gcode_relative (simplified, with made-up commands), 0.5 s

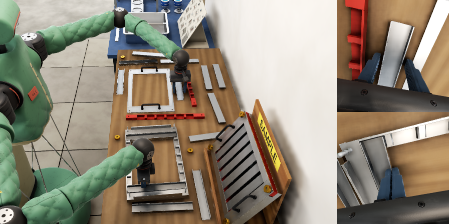R 665 -389 23, -1 0 -100, -11 99 0, 1. L 828 254 18, 0 0 -100, -100 -7 0, 48. Base. Camera 746 -1233 1154, 1 75 -66, 100 0 2

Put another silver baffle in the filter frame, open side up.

T1 G91 G1 X0.2 Y0.1 Z-2.0 A0.1 B-0.3 C0.0 S0.2
T2 G91 G1 X-0.3 Y-0.4 Z-2.1 A0.0 B0.0 C0.0 S26.7
